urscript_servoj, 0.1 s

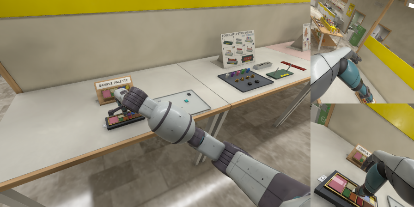R joints 60 27 -38 111 8 -73 40, 800 -80 69, 35 3 -94, 93 9 35, 68, tips 21 13 153, 30 102 155, 6 102 155. L joints 125 43 -56 135 48 -115 149, 620 100 580, 76 -48 -44, -53 -85 0, 119, tips 21 14 152, 30 -130 154, 6 -130 154. Torso joints 450. Head -23 40. Camera 209 -33 565, 70 -30 -64, -39 -92 0
servoj([1.0474, 0.4703, -0.6613, 1.9412, 0.1483, -1.2794, 0.6988]) # right
rq_move(109) # right
set_thumb([0.021, 0.013, 0.153]) # right
set_index([0.030, 0.102, 0.155]) # right
set_middle([0.006, 0.102, 0.155]) # right
servoj([2.1785, 0.7425, -0.9797, 2.3629, 0.8393, -2.0033, 2.5976]) # left
rq_move(0) # left
set_thumb([0.021, 0.014, 0.152]) # left
set_index([0.030, -0.130, 0.154]) # left
set_middle([0.006, -0.130, 0.154]) # left
set_torso([0.450])
set_head([-0.3974, 0.7011])

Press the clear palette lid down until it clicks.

servoj([1.0429, 0.4694, -0.6625, 1.9364, 0.1434, -1.2723, 0.6998]) # right
rq_move(108) # right
set_thumb([0.021, 0.013, 0.152]) # left
